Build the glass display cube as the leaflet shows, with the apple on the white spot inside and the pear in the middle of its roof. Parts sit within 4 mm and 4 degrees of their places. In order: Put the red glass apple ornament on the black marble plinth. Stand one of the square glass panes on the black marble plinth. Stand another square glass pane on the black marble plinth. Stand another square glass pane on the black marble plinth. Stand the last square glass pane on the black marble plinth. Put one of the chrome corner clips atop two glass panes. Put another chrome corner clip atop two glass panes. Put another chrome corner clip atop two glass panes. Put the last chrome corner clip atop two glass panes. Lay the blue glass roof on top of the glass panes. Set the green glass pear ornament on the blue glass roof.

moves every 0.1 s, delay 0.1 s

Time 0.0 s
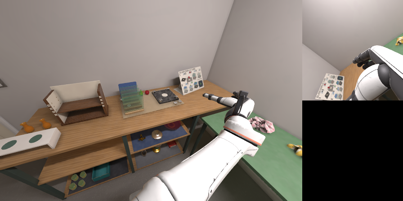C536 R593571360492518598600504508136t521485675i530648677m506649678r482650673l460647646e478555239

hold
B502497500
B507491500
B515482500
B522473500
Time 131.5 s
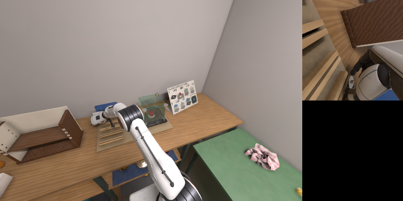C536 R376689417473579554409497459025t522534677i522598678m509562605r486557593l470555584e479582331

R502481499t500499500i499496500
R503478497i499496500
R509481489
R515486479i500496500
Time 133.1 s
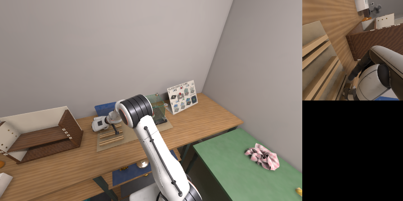C536 R392681395473579554409496459016t521533677i523578678m509562605r486557593l470555584e488560318

Rt500513498i501492497m500500497r500501498l500500498
Rt500508500i500498500m499500500r499500500l500500501
Rt500505500i500500501r500500501l500500501
Rt500502501m500500502
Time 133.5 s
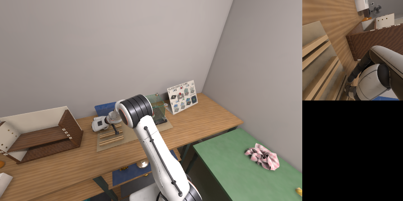C536 R392681395473579554409496459004t522542676i524572678m509562604r486557593l470555584e488560318

Rt500505500
hold
Rt500506500
Rt500505500
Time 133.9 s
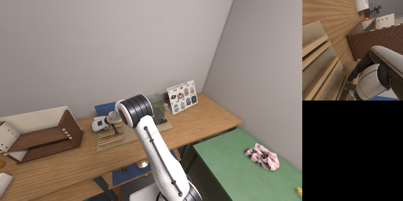C536 R392681395473579554409496459000t522546676i524573678m509562605r486557594l470555585e488560318

Rt500505500
R501499500t500502500i499507500
R496496507t499495500i498514500
R490492515t499489500i497520501
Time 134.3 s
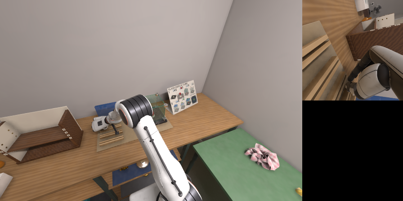C536 R392681395473579554409496459000t522551676i524574678m509562606r486557594l470555585e488560318

R487491520t500484500i499516500
R487493520t500484500i499516500
R487496520
R486498521
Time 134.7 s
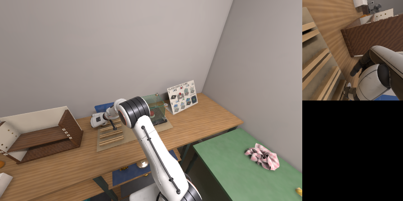C536 R386679404473580554409497459025t521534676i522597678m509562606r486557594l470555585e486564321

R486499521
R486499520i500501500
R487499519
R488499517
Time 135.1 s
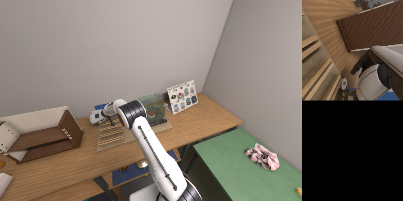C536 R379679413473580554409497459030t521530676i521602678m509562606r486557594l470555585e482572326

R493499511
hold
hold
hold
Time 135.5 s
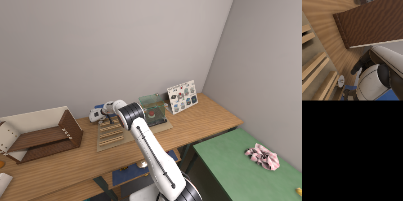C536 R376680417473580554409497459030t521530676i521602678m509562606r486557594l470555585e480577329

R501509499
R501519499
R501522499
R500517500
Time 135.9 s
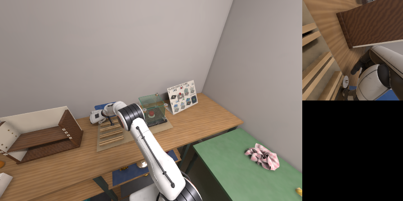C536 R376685417473580554409497459030t521530676i521602678m509562606r486557594l470555585e479579330

R501509499
hold
hold
hold
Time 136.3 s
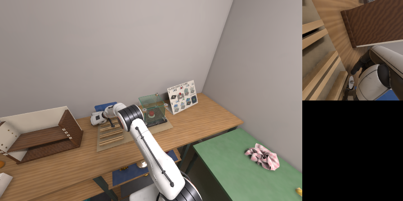C536 R376689417473579554409497459030t521530676i521602678m509562606r486557594l470555585e479582331

Rt501502500i500497500
Rt501505500i500494500
Rt500504500
Rt500504501i500494500
Rt500503501i500494500
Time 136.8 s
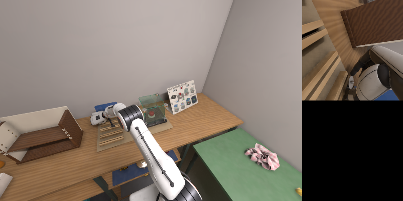C536 R376689417473580554409497459024t522534676i522597678m509562606r486557594l470555585e479582331

R501499499t500504500i500494500
Rt500501500i500494500
Rt500505499i500496499
Rt500513497i501489497m500500497r500501497l501501497
Rt501520495i502483494m500499495r500500496l501501496
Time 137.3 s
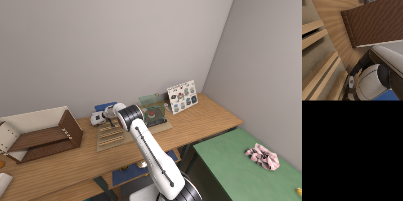C536 R376689417473579554409497459020t521536677i522592679m509562606r486557594l470555585e479582331

R501498500t502522494i503480494r500500496
R501492500t502522495i503480494m500500495r500500496l501501496
R501486499m500500495r500500496
R502480499r499500496l501501497
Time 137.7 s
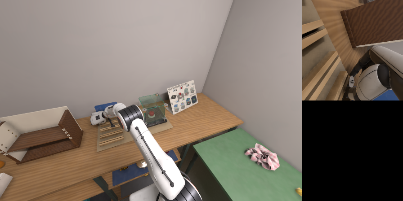C536 R376689417473580554409497459017t522538677i522591678m509562601r486557590l470556581e479582331

R503478497m500500496r499501496l500500497
R509481489m500500496r500501496l500500497
R516486479m500500496r500501496l500501497
R522492472m500500496r500501496l500501497
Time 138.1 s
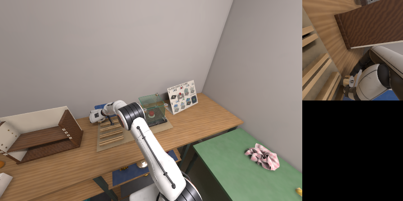C536 R377680415473579554409496459017t522538677i522591678m509562595r486558584l470557576e481575328

R524497470
R525500469m500501497r499502498l500501498
R523502470
R518506476
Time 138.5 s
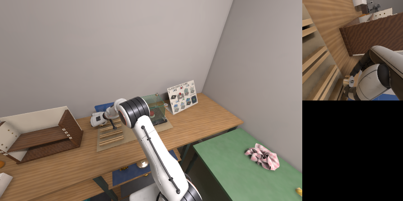C536 R385678404472579555409496459017t522538677i522591678m510562591r486559581l469558573e486563321

R513509483m500501499r500502499
R508507491
hold
hold
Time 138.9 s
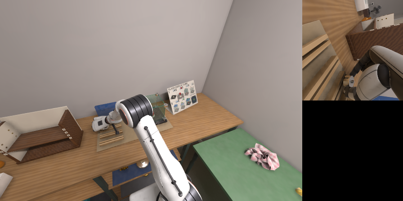C536 R392681396472579555409496459018t522538677i522591678m510564589r486561580l469559573e488560318

hold
R501500499
R501501499
R501502499
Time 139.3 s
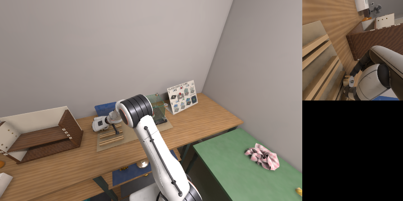C536 R392681395473579554409496459018t522538677i522591678m510564589r486561580l469559572e488560318

R501503500
R501503500
R502503500
R502502499
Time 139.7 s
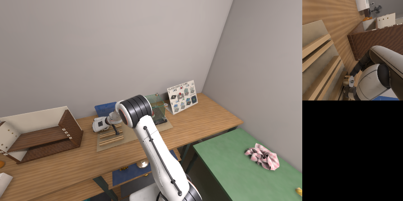C536 R392683395473579554409496459018t521538677i522591678m510564589r486561580l469559572e488561319

R501499499
hold
hold
hold
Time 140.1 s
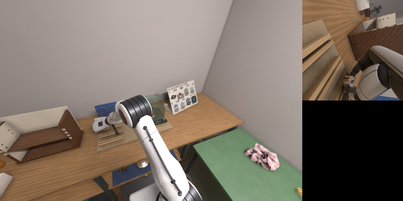C536 R392684395473579554409497459018t521538677i521591678m510564589r486561580l469559572e488561319

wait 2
Rt502520495
Rt501510498i502491498
R502500499t500499500i500501500
hold
Rt500498500i499501500
R501498500t501498500i500501500
R501496500t501496500i500503500
R501487500500501500500t501491500i500510500m500500503r500500504l500500504
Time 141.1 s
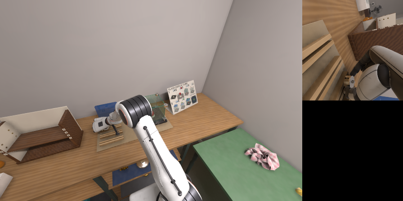C536 R392684395473579554409497459021t520537677i521593678m510564589r486561580l469559572e488561319

R501477500499503500500t500491500i500511500m499498510r500499506l500499505
R500476500498508501500t500495500m499498512r500495507l501497508
R500481500498513501500m499498511r500497508l501498505
R499487500498516500500m500500507r500500505l500500504
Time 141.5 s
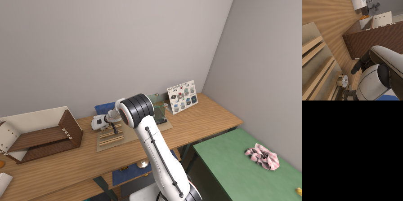C536 R392678396475580555407496463034t521528677i521604678m509562595r486560584l469558577e489557316

R498489501498517500500m500500503r500501505l500500502
R499491501497516500500m500501502r500500503l500500502
R499490502497516500500
R499490502498516500500m500500502r500499502l501499502
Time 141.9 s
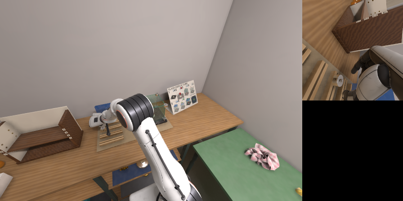C536 R392672397489583555401494489035t521527677i521606679m509561604r486558592l469557582e489554311

R499492501498516499500m500500501
R499493500498514499500
R499492502499511500500
R499492502500509500500
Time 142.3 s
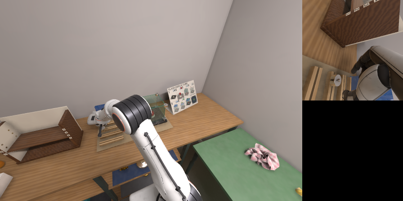C536 R392670397501585553401495510035t521527677i521606679m509561605r486557594l470556584e487554307

R500494502500509500500l500500501
R500496502499511501500
R499499502499511501500
R500505501499508500500
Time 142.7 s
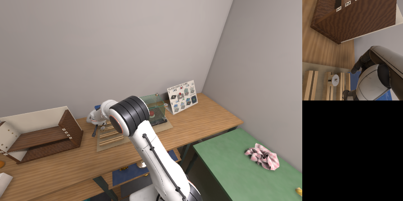C536 R392668398510586550404495527035t521527677i521606679m509562605r486557594l469556585e485554306

R501509500
R500506500500501500500
hold
R501499499
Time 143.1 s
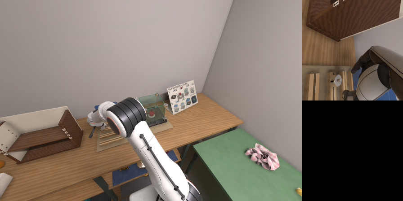C536 R392671398514587548406496535035t521527677i521606679m509562605r486557594l469556585e483556307

hold
hold
R501506498
R500515496500499500500
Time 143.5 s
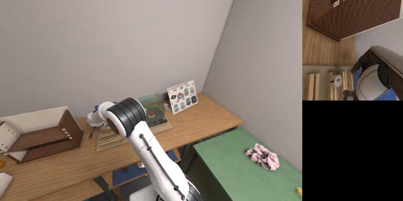C536 R392672398514587548406496534035t521527677i521606679m509562605r486557594l469556585e483556307

R500520495
R500519497501499500500
R500516498
R500512499
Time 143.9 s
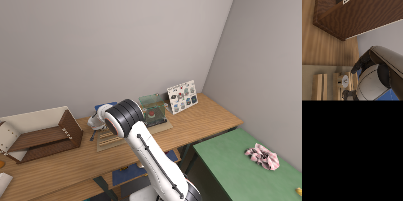C536 R392680397514587548406497533035t521527677i521606679m509562605r486557594l469556585e480559308

R501505499
hold
hold
hold
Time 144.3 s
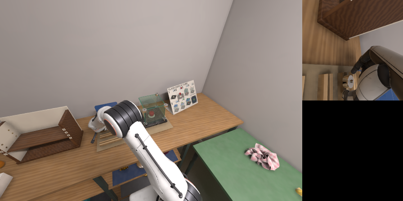C536 R391683396514587548406497533035t521527677i521606679m509562605r486557594l469556585e479560309

Rt500504500i500495500
Rt500506500i500493500
hold
Rt500505500i500493500
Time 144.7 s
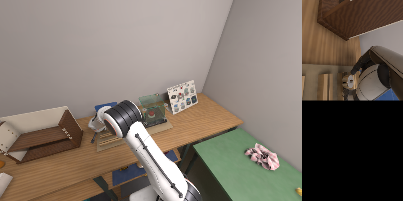C536 R391683396514587548406496533028t521532677i522601679m509562605r486557594l469556585e479560309

Rt500505500i500493500
Ri500493500
Rt500505500i500493500
Rt500500499i500493500
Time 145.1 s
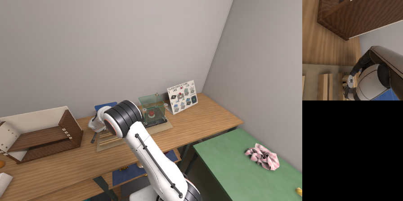C536 R391683397514587548406497533020t521536677i522594679m509562605r486557594l469556585e479560309

Rt500504499i500494498r500500499
Rt501512497i502487496m500500497r500500496l501500497
Rt502521495i503483494m500499495l501501496
Rt502523494i503482494m500500495r500500496
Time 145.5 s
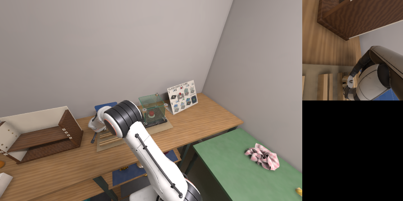C536 R391683396514587548406497533018t521536677i522590678m509562604r486557592l470556583e479560309

R502497500i502481494m500500495r500500496l501501496
R503487501m500500495r500500496
R507476503499500500500r500500496l501501497
R518469511499500502500m500500496r500501496l500501497
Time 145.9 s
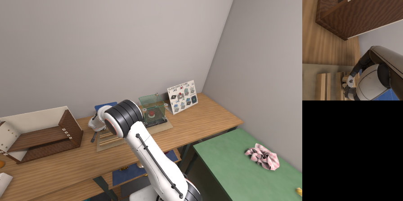C536 R392680397514587548406496533017t522537676i521590678m509562597r486557587l470557579e480559309

R530470520500500503500m500500496r500501496l500501497
R539473527500500504500
R541476529499500504500m500500496r499501497l500501497
R543477530500500504500
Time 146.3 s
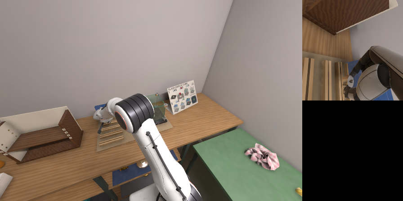C536 R404667406509587548406492533017t522537676i521590678m509562593r486558583l470558575e489553308

R543478529501500504500m500501497r499502498l500501497
R542479528501501504500
R541479528501501504500m500502499r500502498
R543479529502500503500
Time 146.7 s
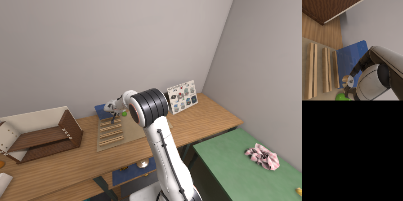C536 R421658420504587549407486533018t522537676i521590678m509563589r486560580l469559572e500548309

R543477530502500503500
R541477529501500502500
R541476530
R540477530500500499500
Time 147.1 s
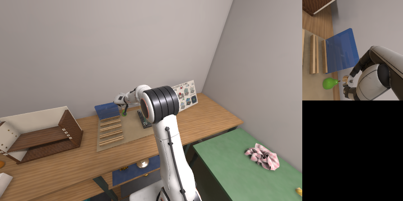C536 R438648433500586551407481532018t522537676i521590678m509564589r486560579l469559572e508547311

R539477530499500498500
R538477529499501496500
R538477529499502494500
R536478527499502493500
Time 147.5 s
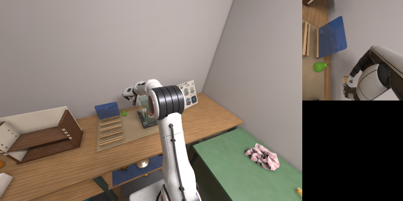C536 R453640445502587550407484532018t522537676i521590678m509564589r486560579l469559572e514548315

R533481525499503493500
R524490518500503494500
R514499511500502496500
R506502505
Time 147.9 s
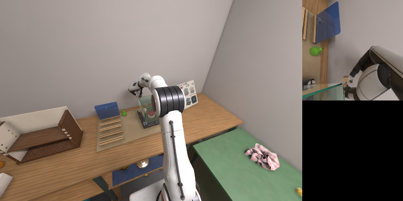C536 R468633456513587547407495535018t522538676i521590678m509564589r486560579l469559572e516551320

R503501501501500499500
R501499499
hold
hold
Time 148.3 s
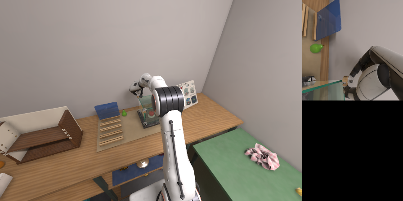C536 R469634457514587548407496535018t522538676i521590678m509564589r486560579l469559572e516551321

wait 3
R500499498
hold
R500499499
Rt500521495r499501500
hold
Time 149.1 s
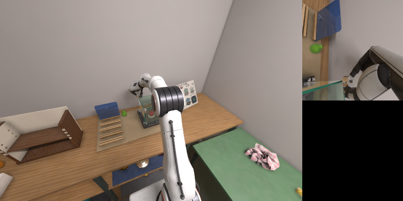C536 R469634457514587548407496535018t522538676i521590678m509564589r486560579l469559572e516551321

hold
R499499497
R498500495
R498501495500500499500
